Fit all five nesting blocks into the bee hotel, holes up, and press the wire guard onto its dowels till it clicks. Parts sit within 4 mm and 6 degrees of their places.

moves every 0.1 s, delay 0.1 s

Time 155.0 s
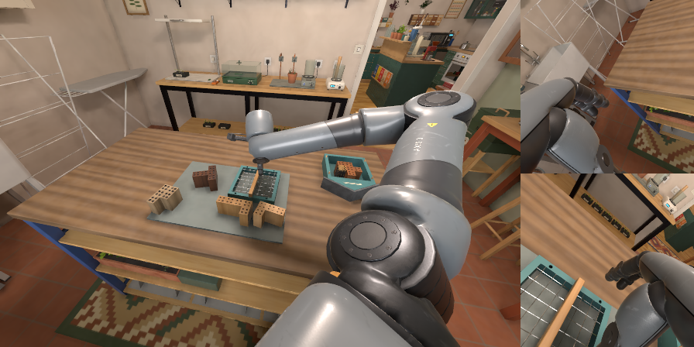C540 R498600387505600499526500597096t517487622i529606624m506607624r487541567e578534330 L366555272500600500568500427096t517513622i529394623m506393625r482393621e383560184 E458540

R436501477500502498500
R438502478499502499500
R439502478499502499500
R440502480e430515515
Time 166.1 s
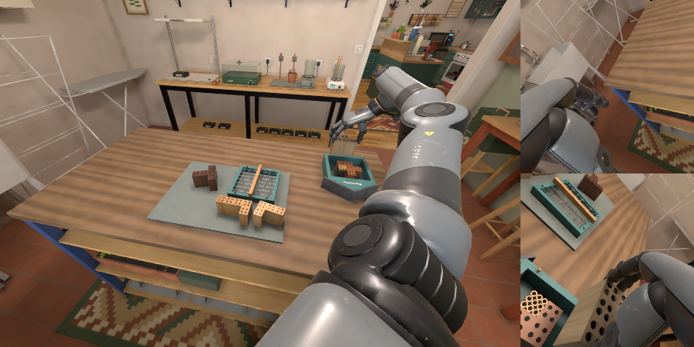C540 R584590414502599513402499518083t517499624i528599625m506599625r486542556e580539330 L366554272500600500568500427096t517513622i529394623m506393625r482393621e383560184 E458540

hold
R503498510e509489489
Re509491489
Re510493489
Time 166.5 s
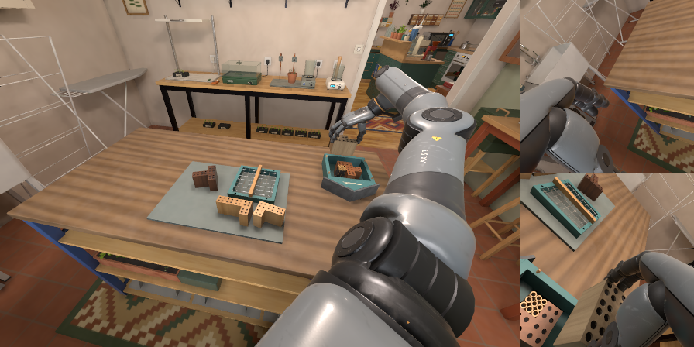C540 R584590414502599513402499519083t517499624i528599625m506599625r486542556e582541328 L366555272500600501568500426096t517513622i529394623m506393625r482393621e383560184 E458540

hold
Re509494491
Re509496492
R506500510e508497491
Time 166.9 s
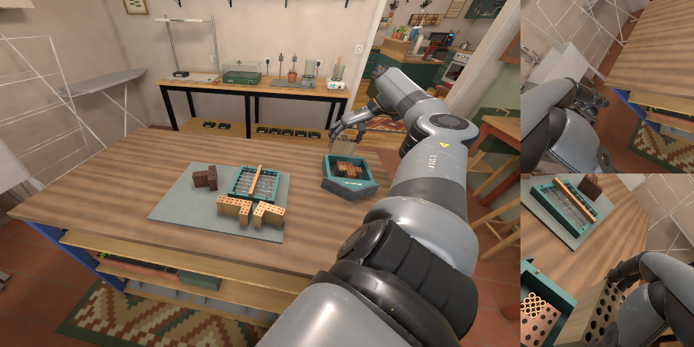C540 R584590414502599513402499518083t517499624i528599625m506599625r486542556e584544327 L366555272500600500568500427096t517513622i529394623m506393625r482393621e383560184 E458540

Re508500492
Re508502492
Re508502493
hold
